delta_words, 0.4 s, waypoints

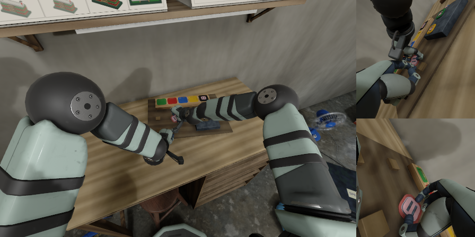R -13 576 521, -8 96 28, -54 -28 80, 16, tips 14 18 91, 14 58 91, 5 36 59, -8 34 52. L -42 556 360, 2 96 27, -17 27 -95, 0, tips 27 -65 79, 24 -92 102, 5 -34 54, -8 -32 49. Base. Head -8 48. Camera 591, 0 74 67, 100 0 0

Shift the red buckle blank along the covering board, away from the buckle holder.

R down 1 near 1 tipaway 1 cw 1 tipright 1 close 15t500504498i501494498m500500496r500500497 L right 2 up 1 away 1 tipaway 0t500500500i500498499m500500501r500500500 B500500500
